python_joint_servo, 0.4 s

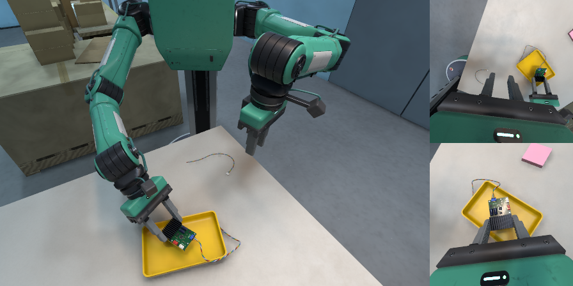R joints 68 5 -52 45 -112 66 -34, 839 4 69, 29 51 -81, 87 -49 0, 50. L joints 92 28 -74 66 -91 105 91, 726 206 250, -4 -6 -100, 79 -61 0, 29. Torso joints 587. Camera 1131 130 617, -74 -3 -67, -4 100 0
right.servo_j([1.188, 0.092, -0.906, 0.787, -1.952, 1.156, -0.593])
right.gripper.move(0.050)
left.servo_j([1.603, 0.482, -1.300, 1.145, -1.591, 1.837, 1.590])
left.gripper.move(0.029)
torso.move(0.587)

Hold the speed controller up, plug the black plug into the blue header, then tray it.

right.servo_j([1.165, 0.079, -0.912, 0.747, -1.949, 1.116, -0.629])
right.gripper.move(0.040)
